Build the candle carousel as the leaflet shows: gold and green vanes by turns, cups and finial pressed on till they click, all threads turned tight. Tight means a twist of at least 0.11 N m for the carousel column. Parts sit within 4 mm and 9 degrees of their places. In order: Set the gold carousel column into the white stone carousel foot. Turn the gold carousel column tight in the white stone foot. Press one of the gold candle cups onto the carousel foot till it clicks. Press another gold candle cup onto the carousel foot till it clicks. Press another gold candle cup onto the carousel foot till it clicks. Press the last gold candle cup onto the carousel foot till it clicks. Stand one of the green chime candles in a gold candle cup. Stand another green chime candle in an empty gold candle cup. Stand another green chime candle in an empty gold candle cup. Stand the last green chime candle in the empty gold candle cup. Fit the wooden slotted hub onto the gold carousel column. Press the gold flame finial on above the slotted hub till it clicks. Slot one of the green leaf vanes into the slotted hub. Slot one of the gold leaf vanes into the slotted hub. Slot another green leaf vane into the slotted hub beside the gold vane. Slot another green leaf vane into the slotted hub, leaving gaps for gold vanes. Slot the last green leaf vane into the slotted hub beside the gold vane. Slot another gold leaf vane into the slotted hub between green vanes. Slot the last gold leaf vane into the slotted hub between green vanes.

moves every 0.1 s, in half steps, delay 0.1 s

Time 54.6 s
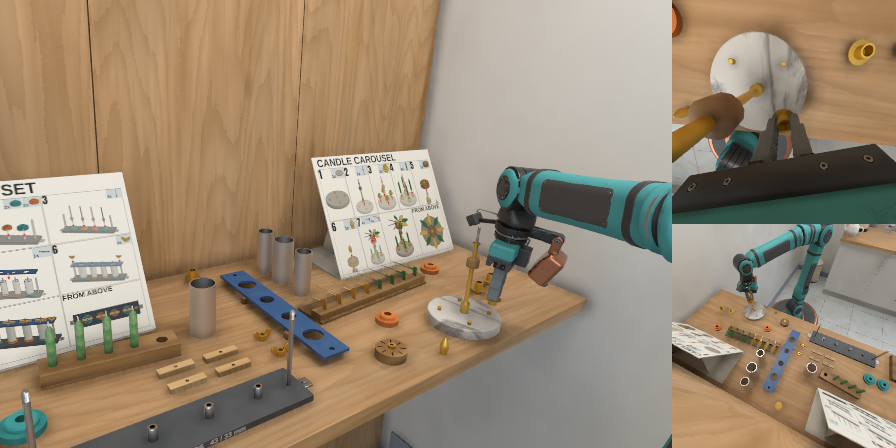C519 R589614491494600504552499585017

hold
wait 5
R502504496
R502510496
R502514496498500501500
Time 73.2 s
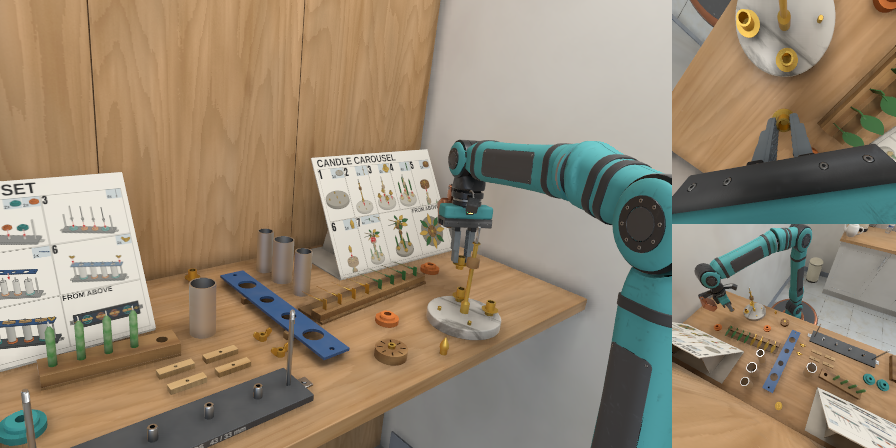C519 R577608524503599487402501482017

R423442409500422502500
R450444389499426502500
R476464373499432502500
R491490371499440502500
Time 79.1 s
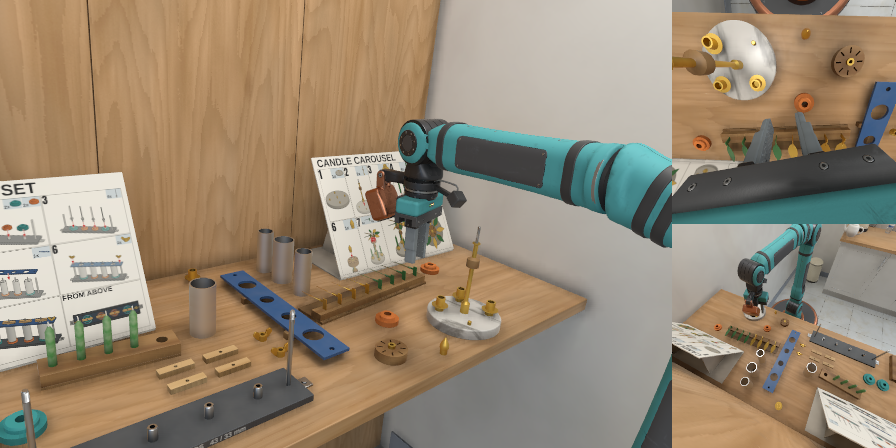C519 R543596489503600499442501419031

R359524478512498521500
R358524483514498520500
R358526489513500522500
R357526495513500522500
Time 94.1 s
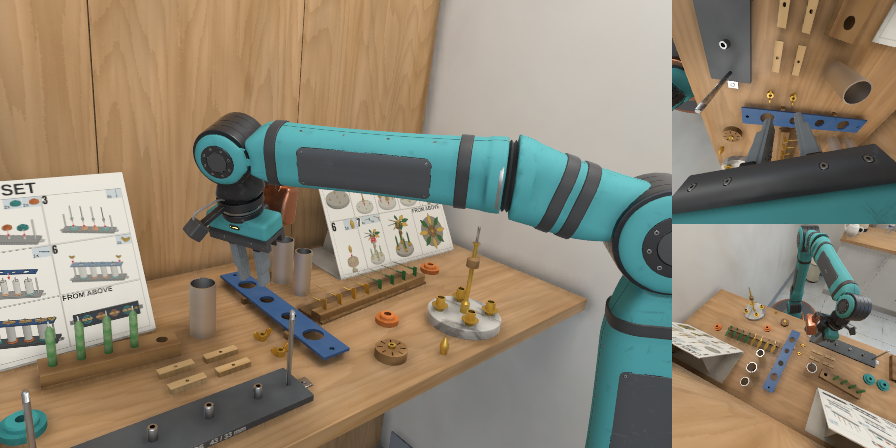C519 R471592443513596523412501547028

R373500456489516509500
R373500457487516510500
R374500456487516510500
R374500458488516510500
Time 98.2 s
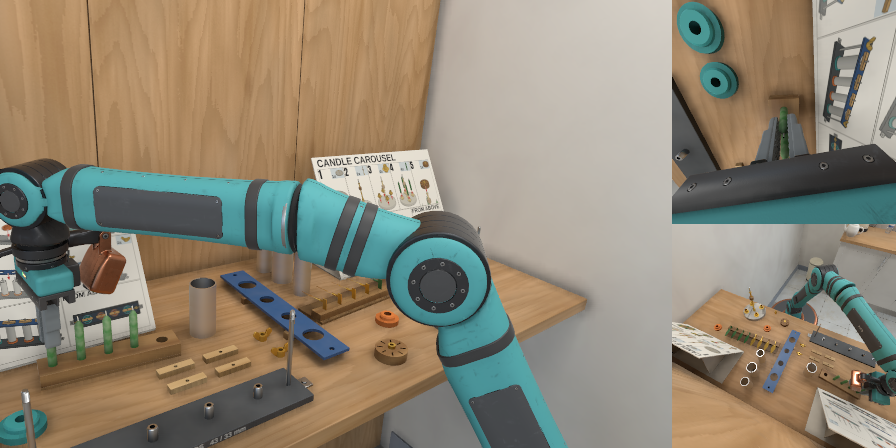C519 R401613420500600500429500571012

hold
R503496500500500500497
R503496500500500500497
R503498500500500500505
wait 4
R503476500
R503452500
R503412500
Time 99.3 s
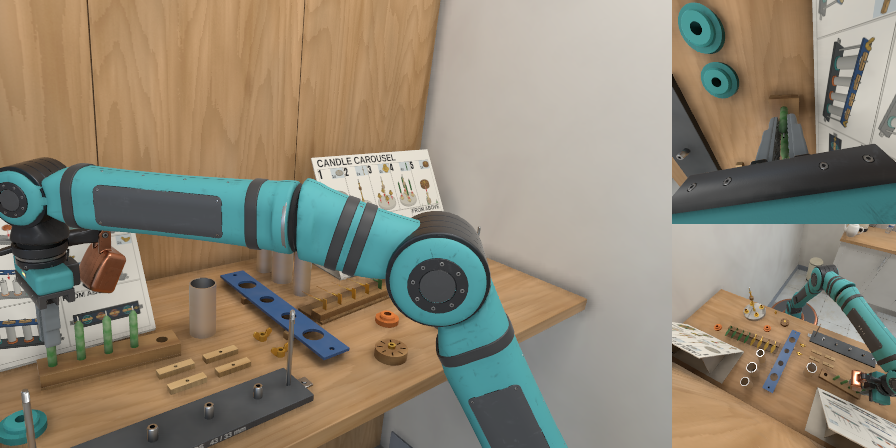C519 R401612420500600500429500571011

R504386501
R513368504500502500500
R527368510500506500500
R555382521500512500500
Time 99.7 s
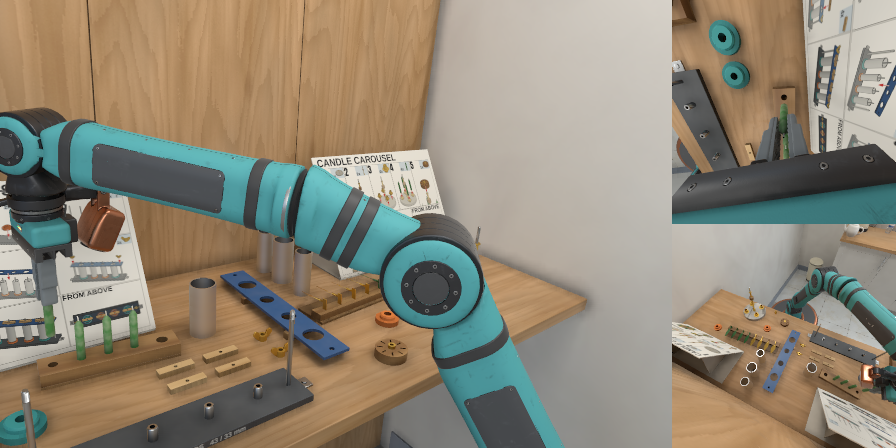C519 R401593420500600500430500571011

R584402531500516500500
R609430539500520500500
R623452545500522500500
R628470547500524500500
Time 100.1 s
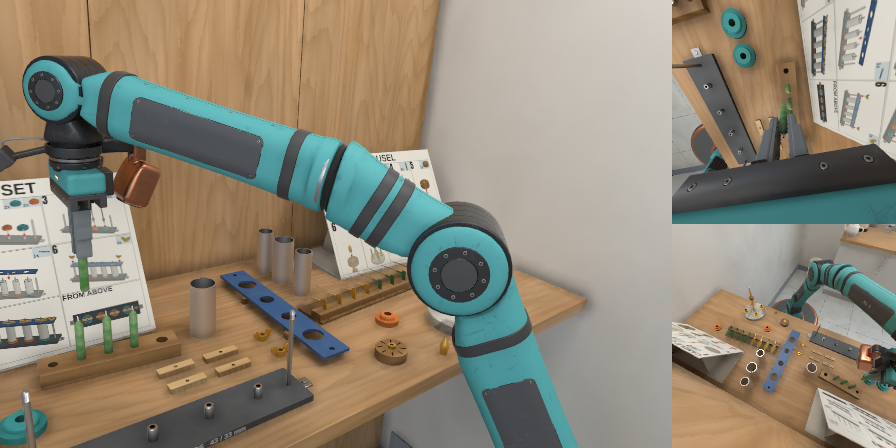C519 R416577425500600500437500578011

R629476550500524500500
R630476549500524500500
R629476548500524500500
R631476547501524498500
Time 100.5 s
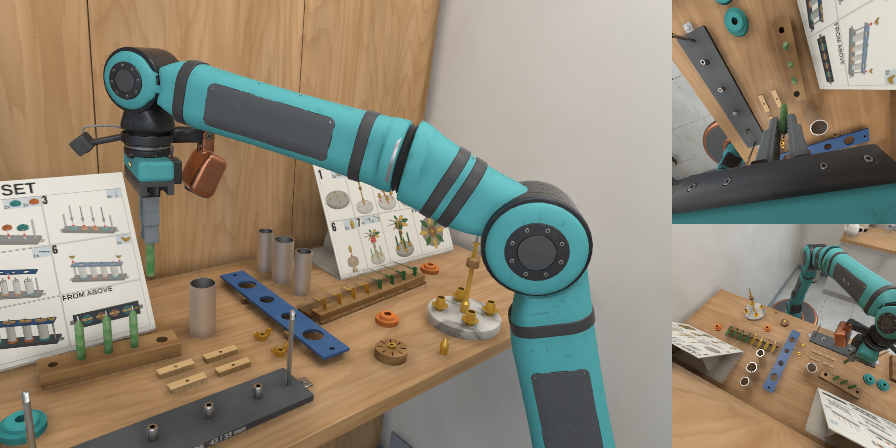C519 R437573434499600499449500586011

R631478549501524498500
R631478547501524498500
R630478548500524500500
R630476547500524500500
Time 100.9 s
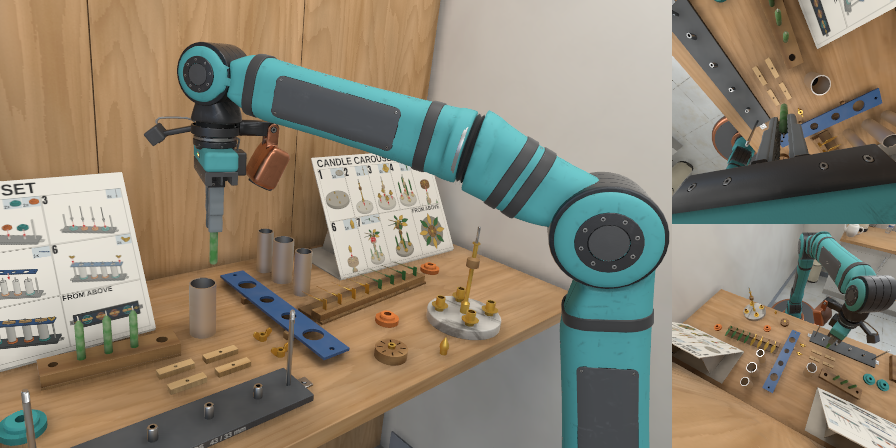C519 R460570442500600500462500593011

R629476548500524500500
R629476549501524498500
R630478548502524499500
R630478549502524499500
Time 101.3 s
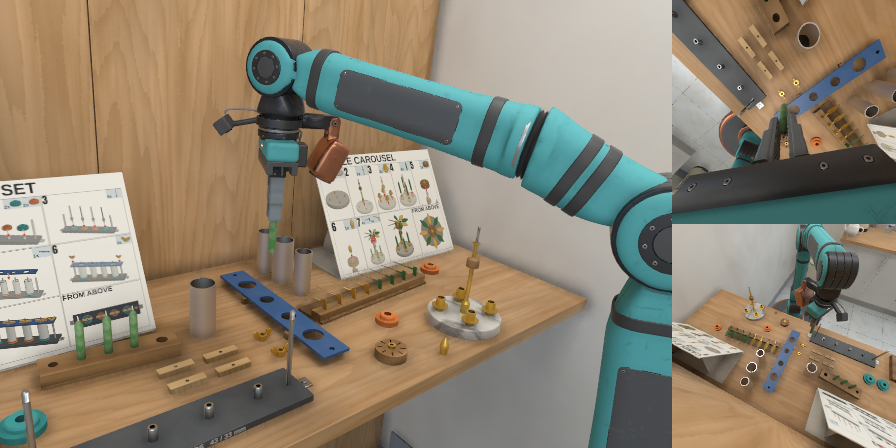C519 R482566451499600499476501597011

R631478548502524500500
R630476547500524500500
R628476547500524500500
R628478546500524498500
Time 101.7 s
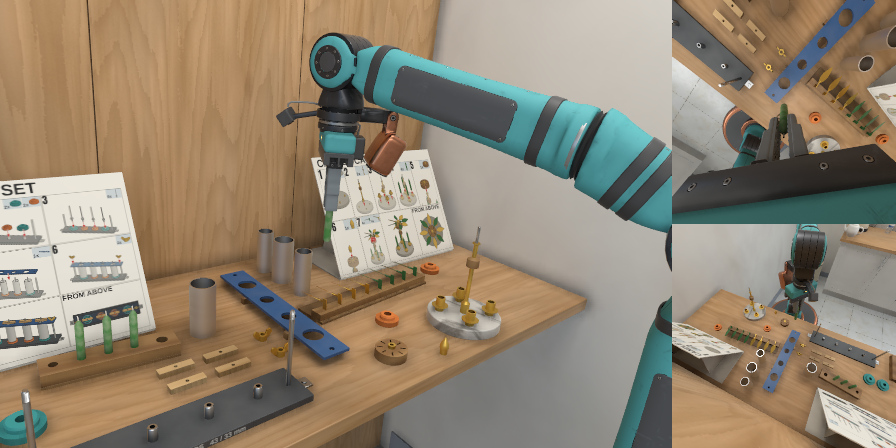C519 R505562459499600500491500600011

R629478548500524498500
R628478547502524498500
R628478548502524498500
R630476548502524498500
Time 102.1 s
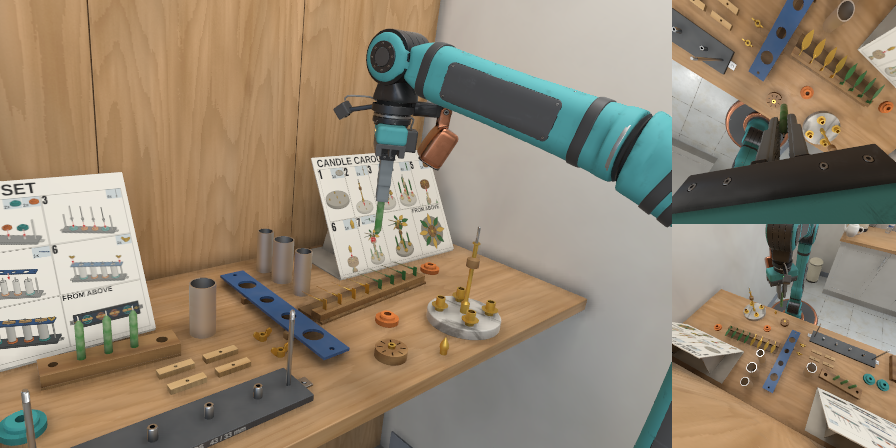C519 R527559467499600500505500600011

R630478547500524498500
R630478548500524500500
R628478548502524500500
R629476548502524498500
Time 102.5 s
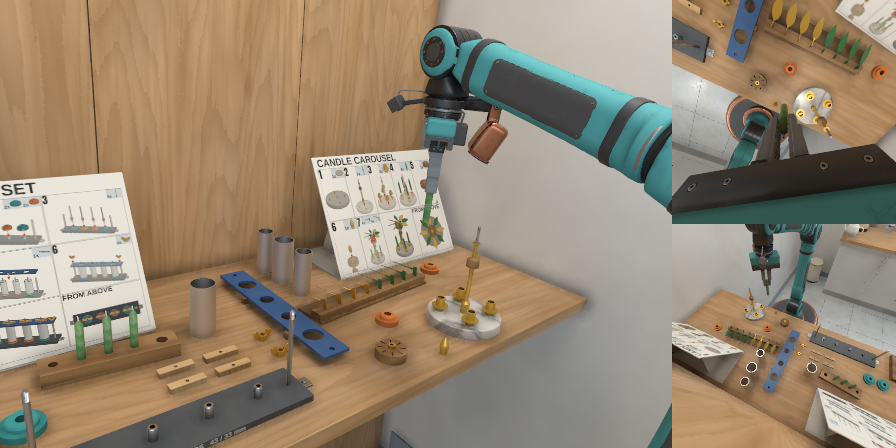C519 R549556476499600499520501598011

R629478547502524498500
R628482549501524498500
R627488550501524498500
R621514546501524497500
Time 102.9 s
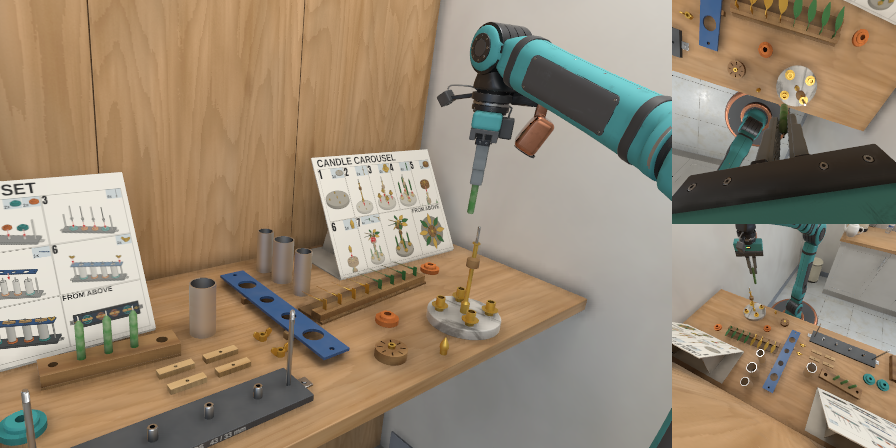C519 R571552484499600500534500594011

R607546539501520497500
R574586527500514500500
R545614517502508499500
R519630507
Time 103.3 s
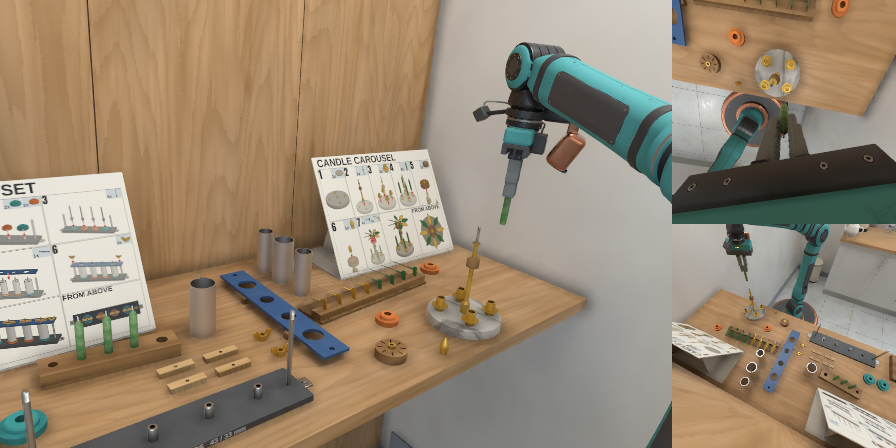C519 R588562490499600500544501590011

R507634501
R502634499
R502630499500500500500
R502608499
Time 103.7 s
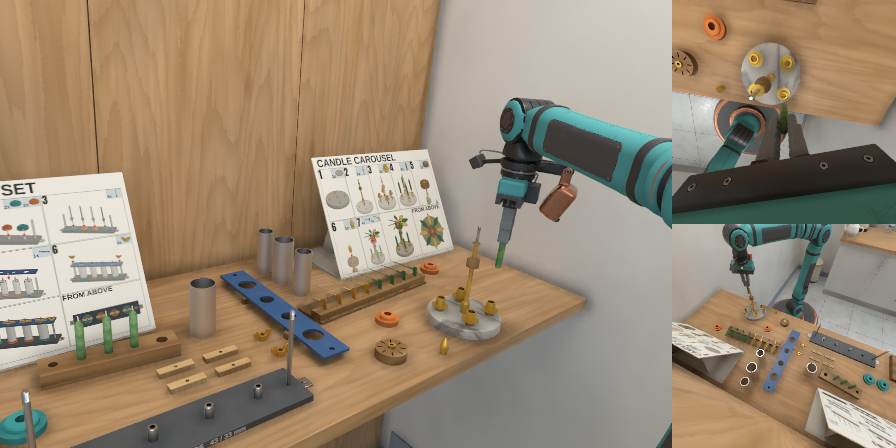C519 R589585491499600501545500589011

R501580497
R501544497
hold
hold
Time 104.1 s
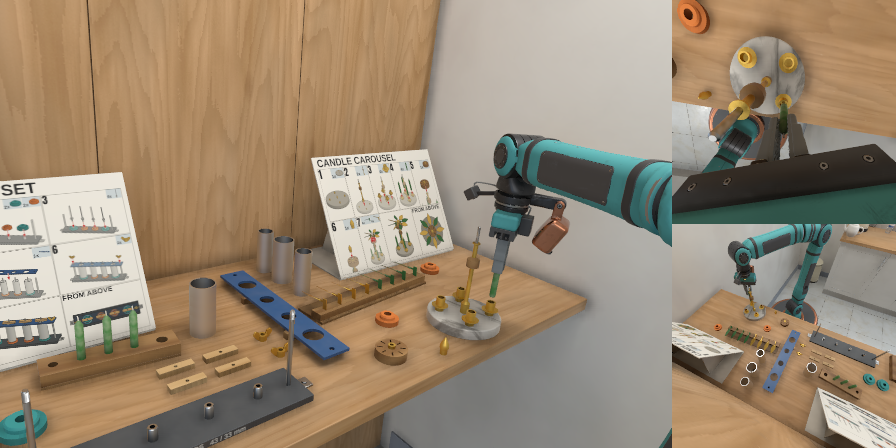C519 R589599491499600500545500589011

hold
hold
hold
R499498498
R498498496
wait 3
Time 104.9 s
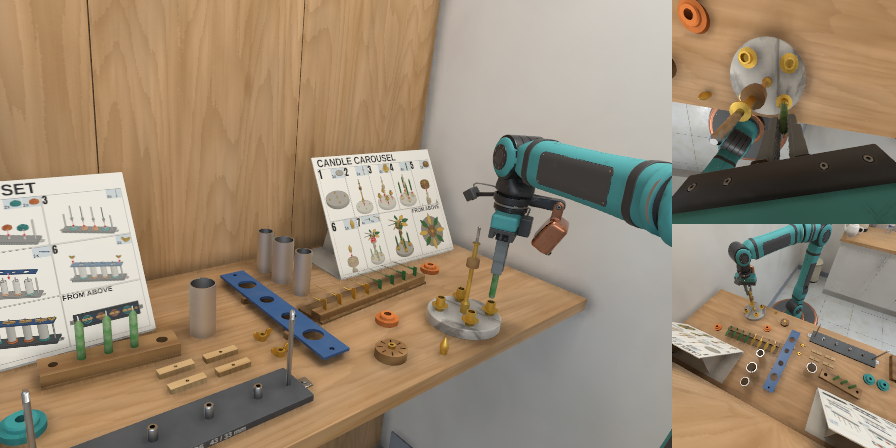C519 R589599491499600500545500589011

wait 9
R501500497499500498500
R503504496
R503508496
R503510496499500498500
R501510497
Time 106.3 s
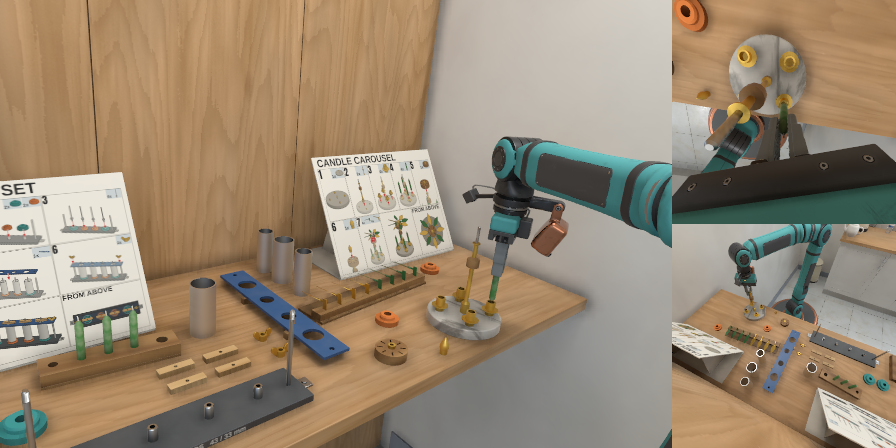C519 R589600491500600500545500589011

R502510499
R502510499
R502512499
R501512497
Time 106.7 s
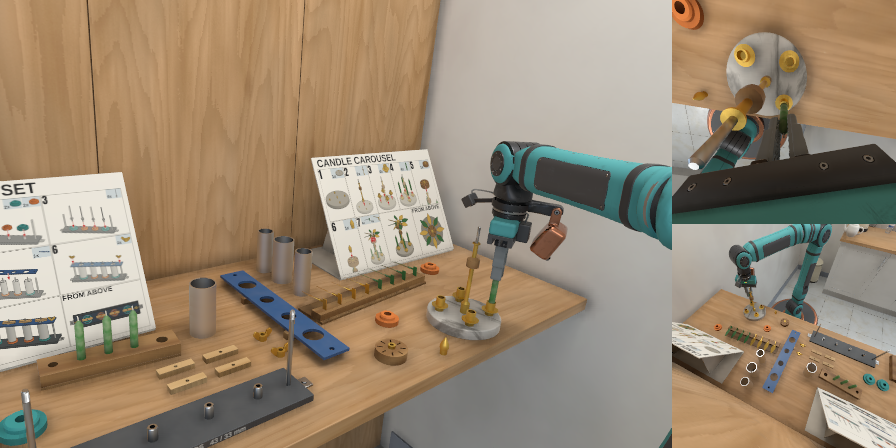C519 R589602491501600500545500589011

R501512497
R501510497
R501510497
R501508497
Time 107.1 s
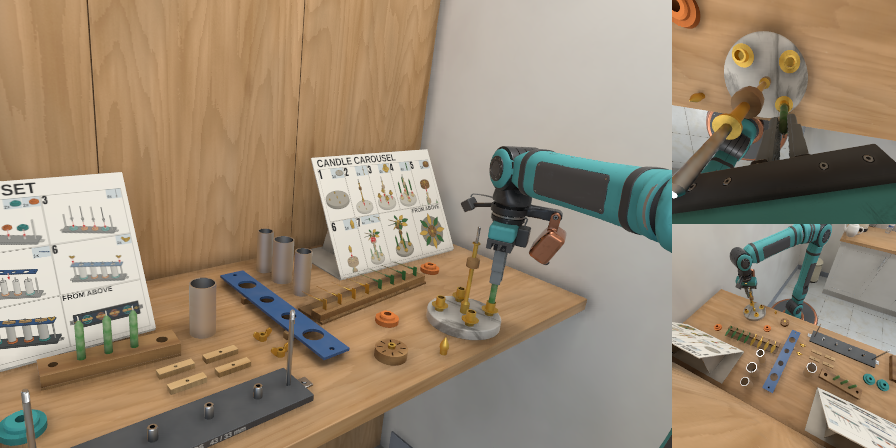C519 R589605491501600500545500589011

hold
hold
hold
R502500499498500501514
hold
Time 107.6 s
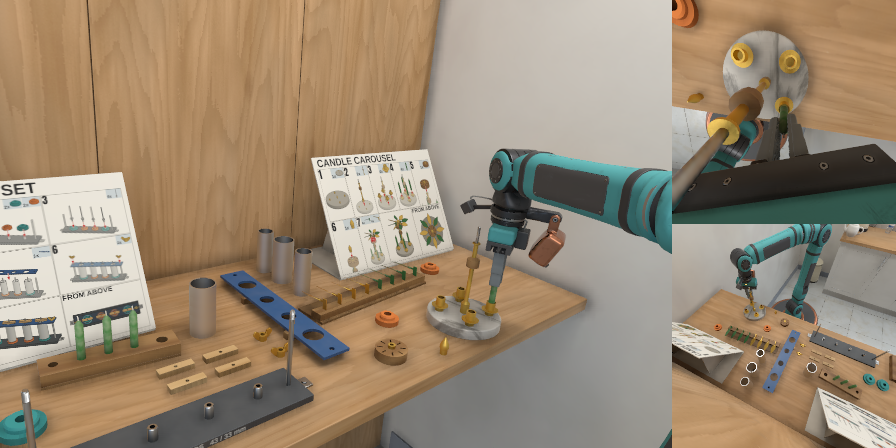C519 R589606491501600500545500589011

hold
hold
R501496497
hold
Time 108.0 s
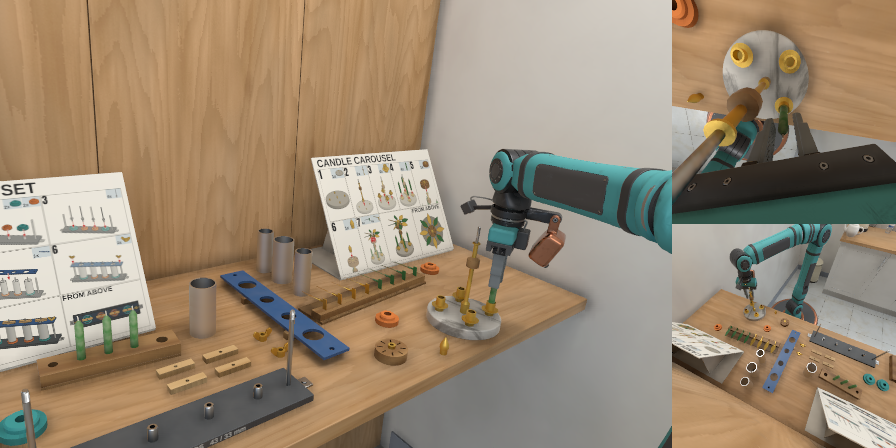C519 R589606491500600499545501589025

hold
hold
hold
hold
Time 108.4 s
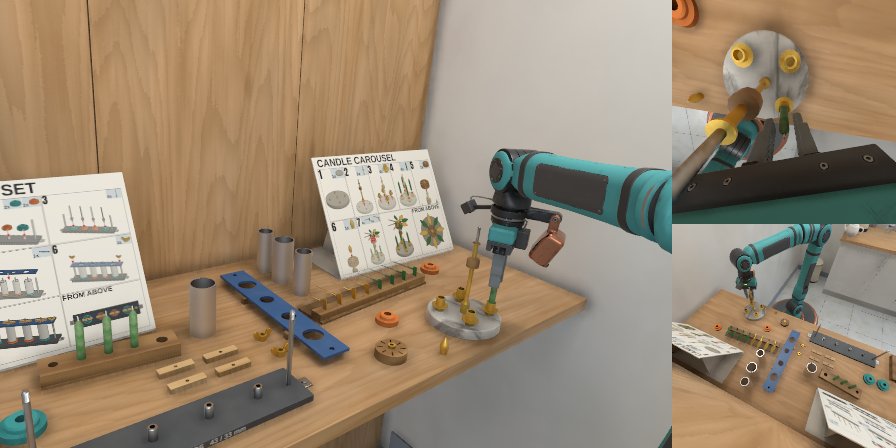C519 R589606491500600499545501589025

hold
hold
hold
hold
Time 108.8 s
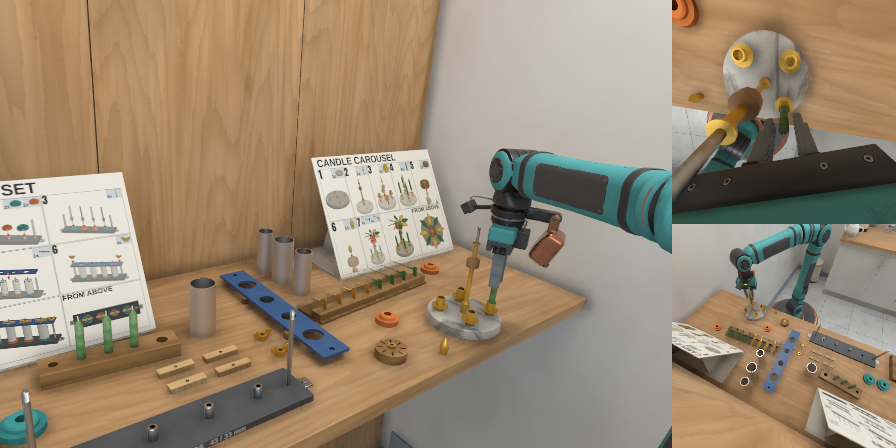C519 R589606491500600499545501589025

hold
R501478497
R501454497
R501416497
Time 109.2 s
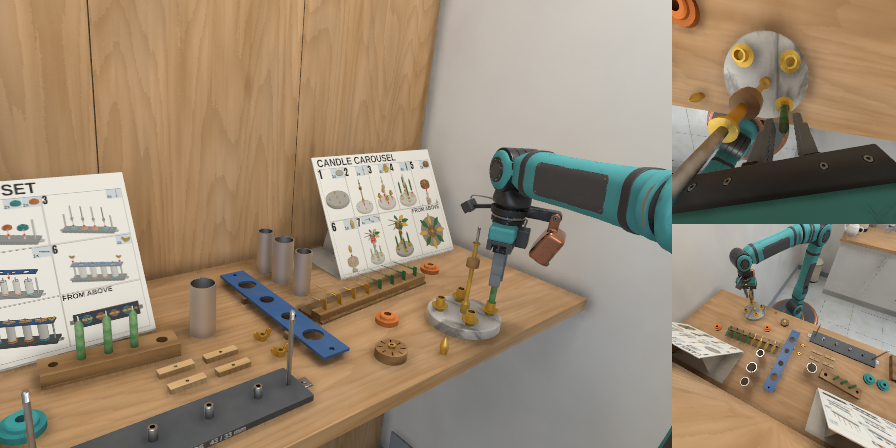C519 R589604491500600499545501589025

R501390497
R500370500
R499366498
R486366494500498500500
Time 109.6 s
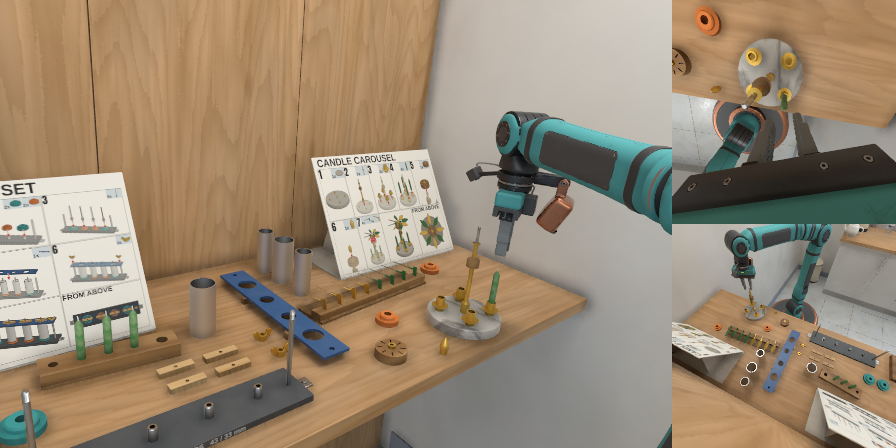C519 R589585491500600499545501589025

R468376485500494500500
R434408475500486500500
R403446465500482500500
R381486458500478500500
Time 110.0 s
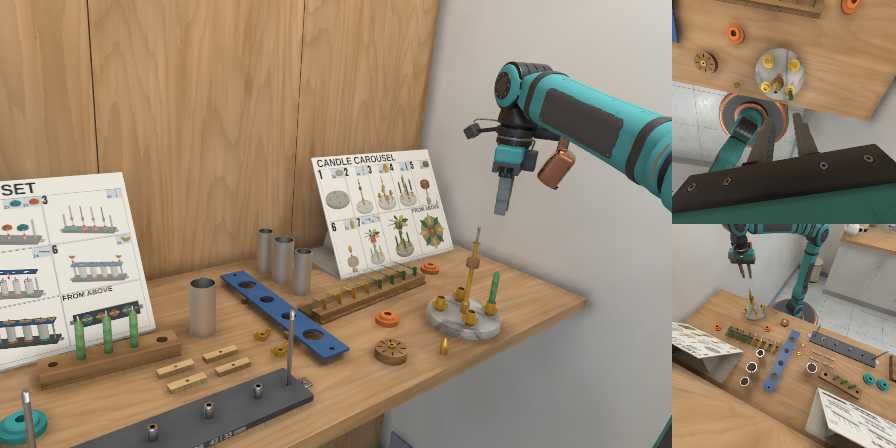C519 R582566488501600499541500591025

R376508453501476502500
R374524453501474502500
R373528453499476503500
R373530453499476502500
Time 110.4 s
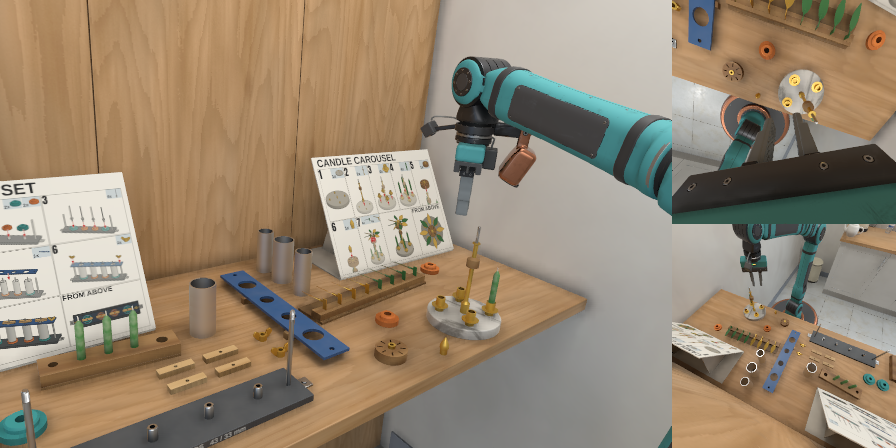C519 R561567481501600500527500596025

R372530455499476502500
R374530453500474502500
R373530453500476502500
R373530453500476502500
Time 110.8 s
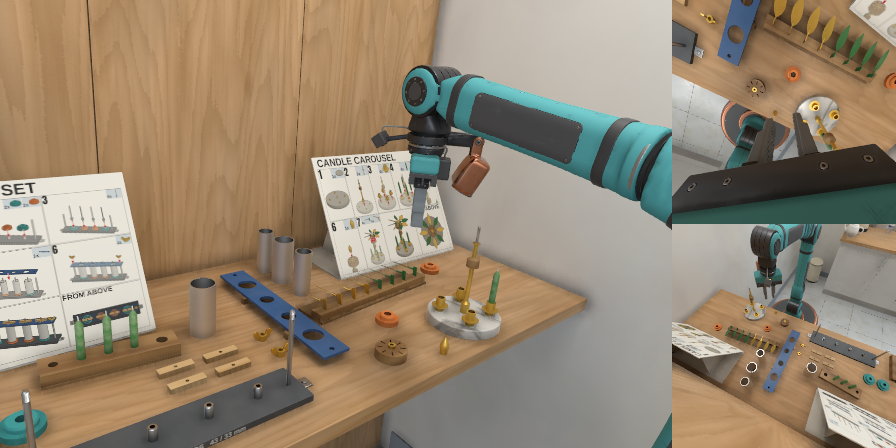C519 R539572473501600500513500599025

R374530454498476502500
R374530454498476500500
R374530454498476500500
R374530453500476502500
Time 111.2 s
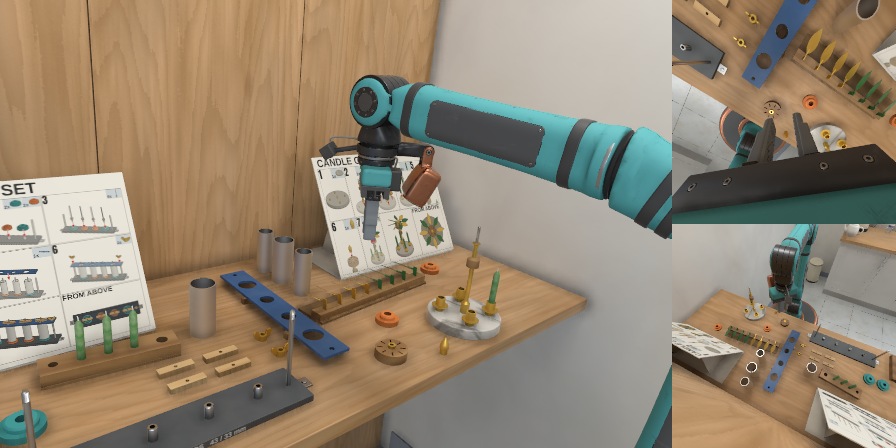C519 R517577466501600500499500600025

R373530453500474502500
R373530454500474502500
R372530453500476502500
R373530454500476502500
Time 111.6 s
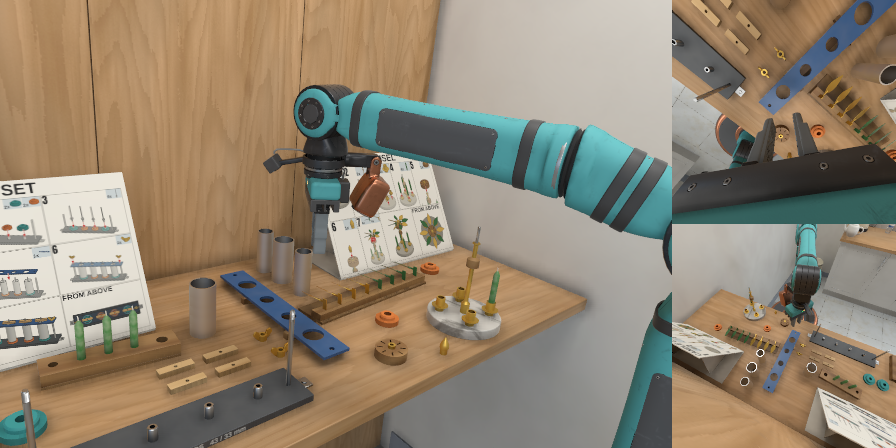C519 R495583458501600500484500599025

R374530453500476502500
R375530455500476502500
R373530454500476502503
R374528455499476502500
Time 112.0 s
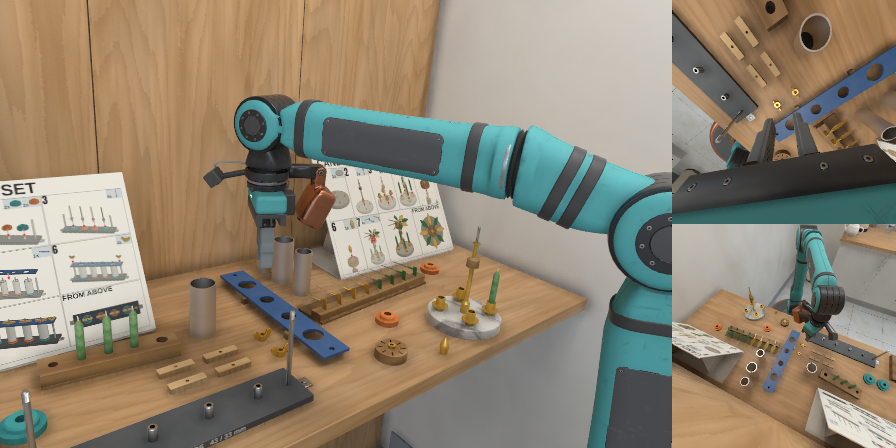C519 R473588450501600501470500596027

R374528454497476501500
R376528454497476501500
R378528456499476502500
R378528455499476502500
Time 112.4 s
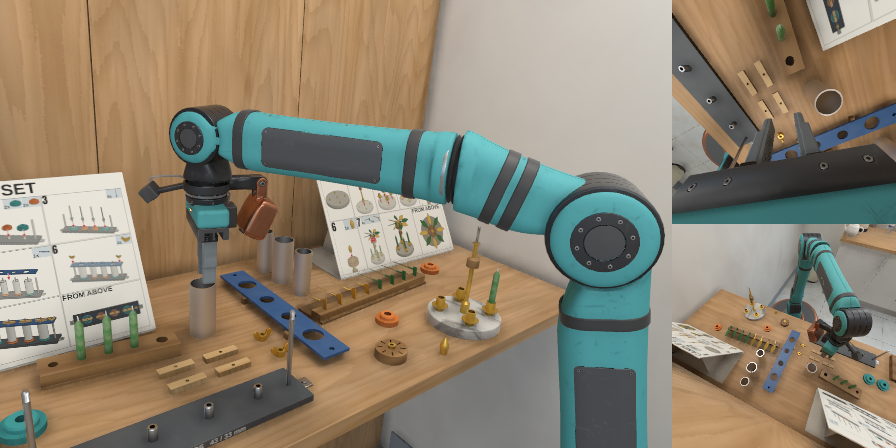C519 R451593443501600500457500590028

R378528457499476502500
R380528457499476502500
R388526461499478502500
R406520465500482500500
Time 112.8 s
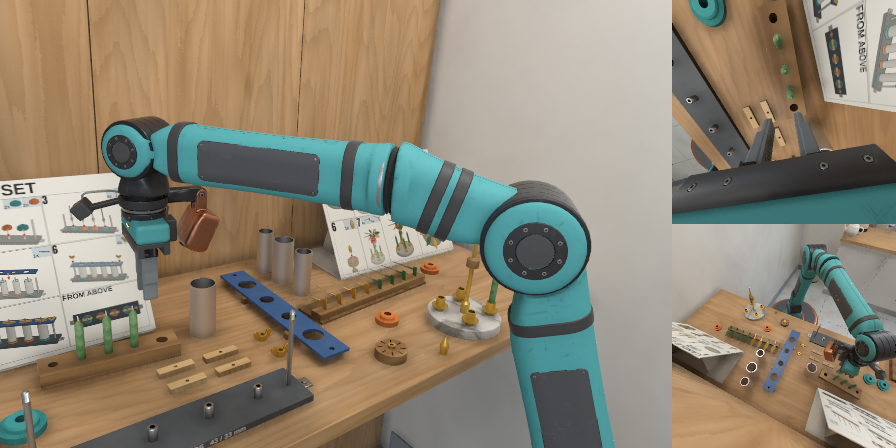C519 R429598435501600500444500583028

R428514474500486500500
R457506483
R482500494500496503500
hold
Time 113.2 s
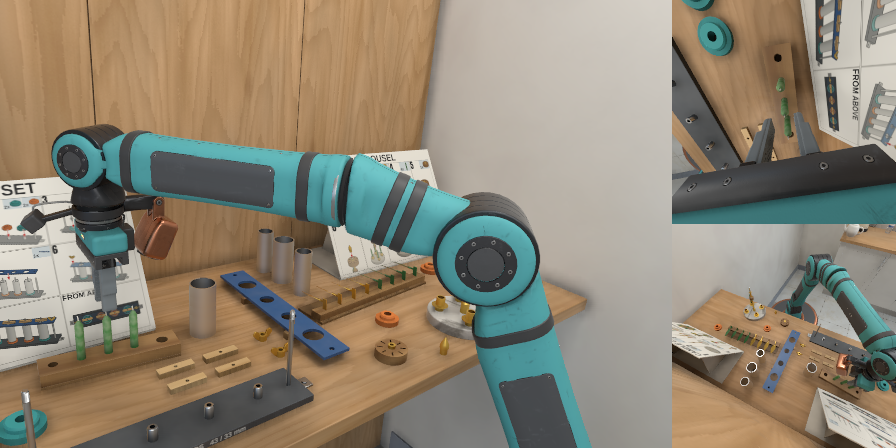C519 R417601431501600500438501578028

hold
hold
R503498500
hold
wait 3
